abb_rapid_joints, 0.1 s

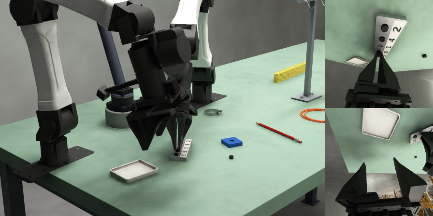R joints 12 -9 117 56 86 -5, 310 -240 952, 26 13 -96, -31 95 4, 75. L joints 62 24 100 28 90 -2, 265 -89 875, 22 -42 -88, 90 44 2, 9. Camera 1010 -1049 1369, -60 73 -31, 77 63 -1
T_ROB_R: MoveAbsJ [11.6,-9.3,116.9,55.7,85.8,-5.3], vmax, fine, tool0;
T_ROB_R: g_MoveTo 75.0;
T_ROB_L: MoveAbsJ [62.5,23.8,99.8,28.5,90.0,-1.9], vmax, fine, tool0;
T_ROB_L: g_MoveTo 8.8;

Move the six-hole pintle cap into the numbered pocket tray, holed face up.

T_ROB_L: MoveAbsJ [62.5,23.9,99.7,28.2,90.0,-2.0], vmax, fine, tool0;
T_ROB_L: g_MoveTo 4.8;
